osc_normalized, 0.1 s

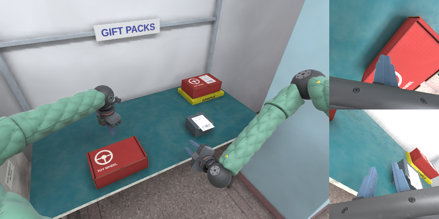R 670 -3 105, 97 10 -21, 23 -54 81, 30. L 837 328 137, 0 -2 -100, -82 -57 2, 0. Base. Camera 148 303 773, 75 -26 -61, -32 -95 1

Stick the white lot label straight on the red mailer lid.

[0.028, -0.154, -0.005, -0.131, -0.033, 0.024, 0.46, 0.000, 0.003, -0.001, 0.000, 0.000, 0.000, 1.00, 0.000, 0.000, 0.000]
